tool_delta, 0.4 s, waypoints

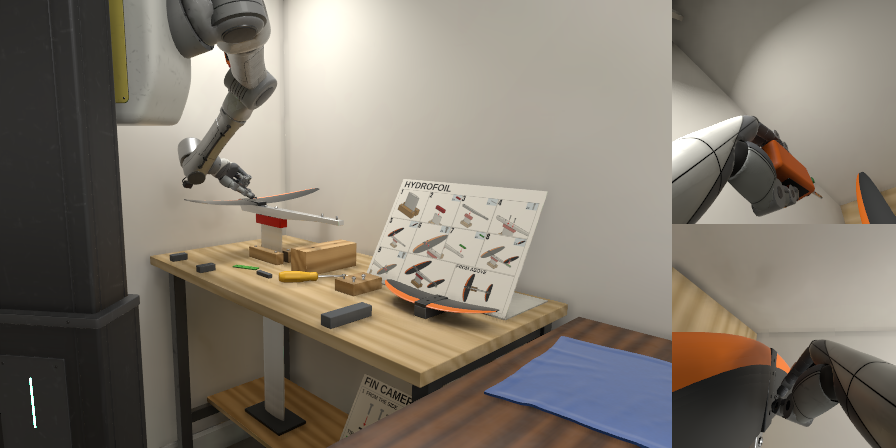R -273 192 1659, 76 64 7, 0 -11 99, 0, tips 16 38 135, 17 60 135, 7 47 74, -11 44 66. L -311 -260 1622, 15 92 37, -54 39 -75, 36, tips 14 -24 134, 26 -76 136, 7 -77 136, -11 -67 131. Base. Camera 391, 0 17 99, 100 0 0

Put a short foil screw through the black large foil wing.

R484502486501506500500t501506498i501495498m500500500r500500500 L500500499500500500485t500464487i497519494m499516494r500501500 B500500500
